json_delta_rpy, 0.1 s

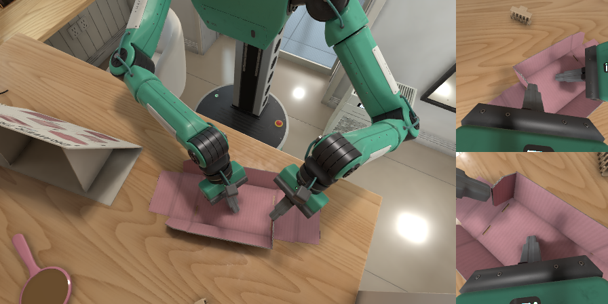R 628 269 18, 22 47 -86, 91 -42 0, 0. L 610 371 80, 53 -23 -82, -40 -92 0, 0. Base. Camera 806 335 707, -41 -21 -89, -48 88 2

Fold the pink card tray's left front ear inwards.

{"left": {"position": {"x": -20.4, "y": 0.9, "z": 2.6}, "rotation": {"roll": 0.0, "pitch": 0.0, "yaw": -0.9}}}
